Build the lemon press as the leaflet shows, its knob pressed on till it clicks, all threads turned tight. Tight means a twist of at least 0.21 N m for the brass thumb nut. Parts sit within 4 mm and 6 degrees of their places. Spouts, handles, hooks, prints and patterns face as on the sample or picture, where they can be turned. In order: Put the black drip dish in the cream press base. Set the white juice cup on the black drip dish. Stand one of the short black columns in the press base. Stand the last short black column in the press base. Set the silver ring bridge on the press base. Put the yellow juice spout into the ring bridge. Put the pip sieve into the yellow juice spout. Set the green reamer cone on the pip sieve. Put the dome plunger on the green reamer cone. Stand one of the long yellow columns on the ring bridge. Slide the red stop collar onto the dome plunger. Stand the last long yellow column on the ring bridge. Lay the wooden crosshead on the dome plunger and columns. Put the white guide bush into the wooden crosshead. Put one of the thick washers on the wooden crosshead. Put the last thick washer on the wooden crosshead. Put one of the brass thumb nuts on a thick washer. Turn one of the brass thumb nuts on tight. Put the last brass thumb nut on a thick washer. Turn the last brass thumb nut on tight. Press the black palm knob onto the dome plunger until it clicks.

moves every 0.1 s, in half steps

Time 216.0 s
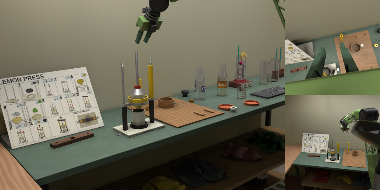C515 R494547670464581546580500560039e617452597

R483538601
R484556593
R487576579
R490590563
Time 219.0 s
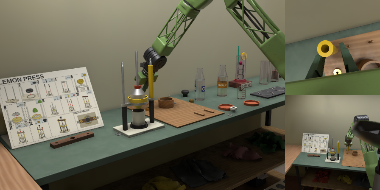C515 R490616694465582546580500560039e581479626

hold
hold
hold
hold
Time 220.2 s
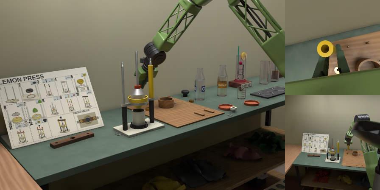C515 R490610694465582546580500560020e585476624

R497406482500496500500
R494400468500496500500
R491404455500494500500
R488412443
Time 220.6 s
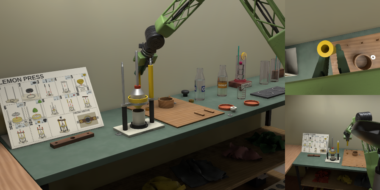C515 R489588687464582544578500563020e594467616

R488416435500496500500
R485422425500494500500
R485428421500494500500
R483434417500494500500
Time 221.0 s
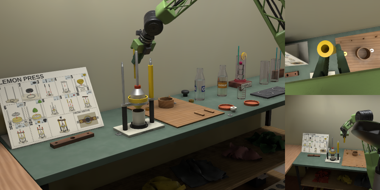C515 R486571672462582543575500566020e602460605

R484438413
R484442411500496500500
R484442411500494500500
R484442413500494500500
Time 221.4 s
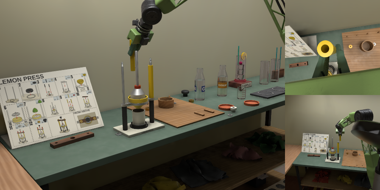C515 R483558653461582542573500568020e607456595

R482442411500494500500
R482442409
R484442411498496500500
R484442411500494500500
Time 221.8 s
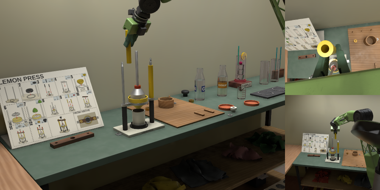C515 R480546634459582541571500571020e611453586

R484444411500494500500
R480448408500494500500
R482454407500494500500
R484468413
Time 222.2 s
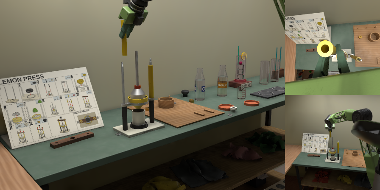C515 R476535614458582539568500574020e614451579

R487488427498496500500
R489508451
R496520472500498500500
R499520488
